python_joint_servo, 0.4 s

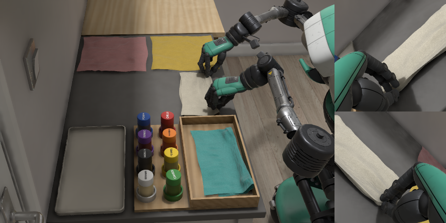R joints 126 88 -82 137 -109 63 -136, 542 -244 22, 20 5 -98, 96 18 21, 0, tips 16 39 124, 23 51 126, 6 51 124, -10 41 60, -22 40 54. L joints 133 27 -88 120 59 -82 82, 541 -53 25, 19 -5 -98, -95 25 -20, 0, tips 16 -40 123, 23 -56 125, 6 -55 124, -10 -41 61, -22 -40 55. Torso joints 34. Base. Camera 779 1009 863, -6 -78 -63, -100 7 1
right.servo_j([2.205, 1.538, -1.435, 2.384, -1.906, 1.108, -2.373])
right.gripper.move(0.000)
right.move_thumb(0.016, 0.039, 0.124)
right.move_index(0.023, 0.051, 0.126)
right.move_middle(0.006, 0.051, 0.124)
right.move_ring(-0.010, 0.041, 0.060)
right.move_little(-0.022, 0.040, 0.054)
left.servo_j([2.318, 0.467, -1.542, 2.100, 1.023, -1.434, 1.439])
left.gripper.move(0.000)
left.move_thumb(0.016, -0.040, 0.123)
left.move_index(0.023, -0.056, 0.125)
left.move_middle(0.006, -0.055, 0.124)
left.move_ring(-0.010, -0.041, 0.061)
left.move_little(-0.022, -0.040, 0.055)
torso.move(0.034)
base.move(0.000, 0.000, 0.000)

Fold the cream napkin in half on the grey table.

right.servo_j([2.216, 1.524, -1.420, 2.373, -1.863, 1.156, -2.390])
right.gripper.move(0.023)
right.move_thumb(0.015, 0.026, 0.124)
right.move_index(0.023, 0.068, 0.125)
right.move_middle(0.006, 0.068, 0.125)
right.move_ring(-0.010, 0.040, 0.066)
right.move_little(-0.021, 0.040, 0.059)
left.servo_j([2.323, 0.462, -1.526, 2.087, 1.070, -1.449, 1.419])
left.gripper.move(0.028)
left.move_thumb(0.015, -0.023, 0.124)
left.move_index(0.024, -0.071, 0.125)
left.move_middle(0.006, -0.070, 0.125)
left.move_ring(-0.010, -0.041, 0.064)
left.move_little(-0.021, -0.039, 0.059)
